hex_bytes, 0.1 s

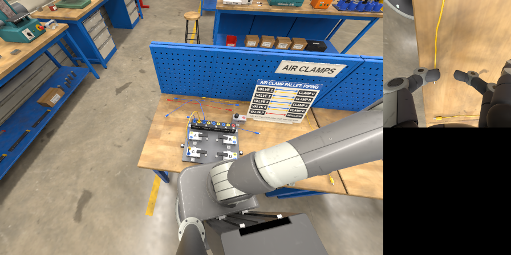R 554 839 195, 9 99 10, 7 -11 99, 26, tips 0 -26 158, 30 122 159, 0 23 160, -30 124 157. Base. Camera 889, 0 85 52, 100 0 0

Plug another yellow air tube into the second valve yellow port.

77A7A382082979F7E8D49800800800800800800800800800800800800800800800
